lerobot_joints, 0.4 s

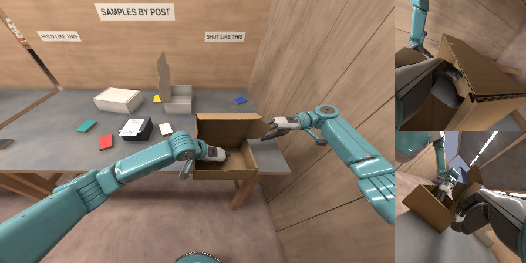R joints 60 42 -32 57 125 -92 -92, 551 -260 879, 5 60 -80, -6 80 60, 24, tips 15 27 124, 21 66 125, 4 67 126. L joints 59 15 -66 101 41 -59 -27, 501 -71 798, 45 -5 -89, 1 100 -5, 63, tips 12 -6 124, 20 -84 125, 4 -84 125. Torso joints 217. Base. Head 0 45. Camera 186 0 1274, 71 0 -71, 0 -100 0
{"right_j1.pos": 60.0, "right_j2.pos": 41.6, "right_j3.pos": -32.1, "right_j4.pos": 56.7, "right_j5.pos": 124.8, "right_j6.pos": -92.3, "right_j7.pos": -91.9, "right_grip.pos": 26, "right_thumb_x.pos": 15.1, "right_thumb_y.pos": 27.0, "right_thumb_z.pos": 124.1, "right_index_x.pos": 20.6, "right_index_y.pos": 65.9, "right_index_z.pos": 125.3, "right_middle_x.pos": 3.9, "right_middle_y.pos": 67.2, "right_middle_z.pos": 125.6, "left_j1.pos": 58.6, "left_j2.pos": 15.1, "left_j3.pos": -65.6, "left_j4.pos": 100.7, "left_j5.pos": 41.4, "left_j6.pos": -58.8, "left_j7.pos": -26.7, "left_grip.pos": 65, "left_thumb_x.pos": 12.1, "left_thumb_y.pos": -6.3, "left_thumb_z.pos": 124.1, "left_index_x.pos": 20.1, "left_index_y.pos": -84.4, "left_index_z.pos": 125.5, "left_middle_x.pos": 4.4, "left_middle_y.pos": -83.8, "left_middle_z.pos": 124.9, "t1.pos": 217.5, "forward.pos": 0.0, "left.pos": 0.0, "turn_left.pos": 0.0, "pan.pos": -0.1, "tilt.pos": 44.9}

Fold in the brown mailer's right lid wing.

{"right_j1.pos": 50.4, "right_j2.pos": 43.8, "right_j3.pos": -27.0, "right_j4.pos": 70.8, "right_j5.pos": 129.7, "right_j6.pos": -86.2, "right_j7.pos": -90.7, "right_grip.pos": 26, "right_thumb_x.pos": 14.9, "right_thumb_y.pos": 27.1, "right_thumb_z.pos": 124.1, "right_index_x.pos": 21.6, "right_index_y.pos": 66.5, "right_index_z.pos": 125.5, "right_middle_x.pos": 3.9, "right_middle_y.pos": 67.1, "right_middle_z.pos": 125.6, "left_j1.pos": 58.0, "left_j2.pos": 15.1, "left_j3.pos": -66.0, "left_j4.pos": 98.7, "left_j5.pos": 41.7, "left_j6.pos": -57.4, "left_j7.pos": -27.7, "left_grip.pos": 57, "left_thumb_x.pos": 15.5, "left_thumb_y.pos": -13.9, "left_thumb_z.pos": 124.1, "left_index_x.pos": 21.0, "left_index_y.pos": -81.8, "left_index_z.pos": 125.5, "left_middle_x.pos": 4.4, "left_middle_y.pos": -83.8, "left_middle_z.pos": 124.9, "t1.pos": 216.8, "forward.pos": 0.0, "left.pos": 0.1, "turn_left.pos": 0.0, "pan.pos": -0.1, "tilt.pos": 44.9}
